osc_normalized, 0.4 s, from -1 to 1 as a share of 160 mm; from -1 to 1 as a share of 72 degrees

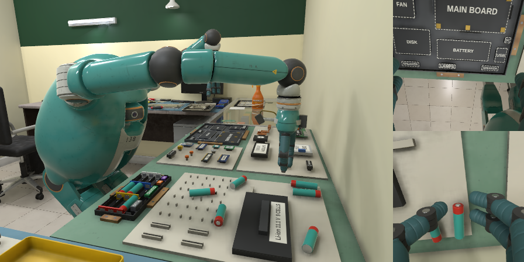R 683 -189 67, 0 -1 -100, 9 100 -1, 24, tips 0 -21 145, 12 20 146, -12 20 146. L 366 312 204, 0 0 -100, 0 -100 0, 126, tips 0 75 145, 12 -74 147, -12 -74 147. Base. Camera 663 -914 327, -29 93 -24, 96 29 -2

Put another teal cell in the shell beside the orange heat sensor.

[0.000, 0.000, 0.000, 0.000, 0.000, 0.000, 0.62, 0.000, 0.000, 0.000, 0.000, 0.000, 0.000, 0.000, 0.000, 0.000, 0.000, 0.000, 0.000, 0.000, 0.000, 0.000, -1.00, 0.000, 0.000, 0.000, 0.000, 0.000, 0.000, 0.000, 0.000, 0.000, 0.302, -0.011, -0.001]
